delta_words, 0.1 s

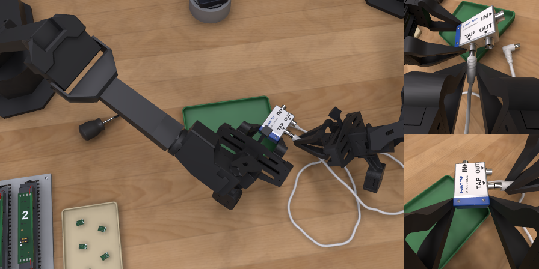R 133 807 320, 45 65 62, 82 -2 -57, 44. L 197 804 306, -76 64 13, 53 49 69, 12. Camera 863, 0 93 37, 100 0 0

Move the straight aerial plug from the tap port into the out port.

R right 4 away 17 ccw 3 close 4 L right 33 down 1 near 21 tipnear 2 ccw 5 tipleft 1 close 4
